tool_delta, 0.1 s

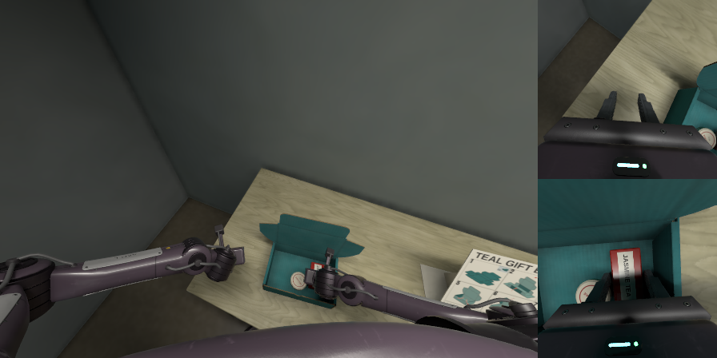R 183 836 216, 8 94 32, 97 0 -24, 61. L -138 737 269, -6 89 46, 99 0 14, 38. Base. Camera 861, 0 77 64, 100 0 0

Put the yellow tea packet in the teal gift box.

R518500450500500500500 L500500500 B500500500
